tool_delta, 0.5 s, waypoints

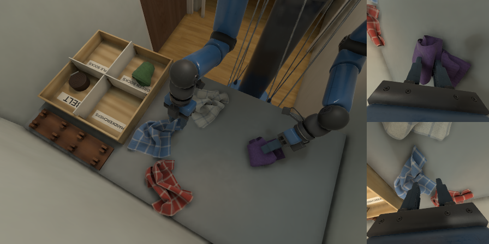R -46 615 252, -13 97 -20, 82 -1 -57, 39. L 290 692 165, -60 76 -23, 72 64 27, 30. Base. Camera 731, -4 93 37, 100 4 0

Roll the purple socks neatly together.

R500500500 L498503478482503505509 B500500500
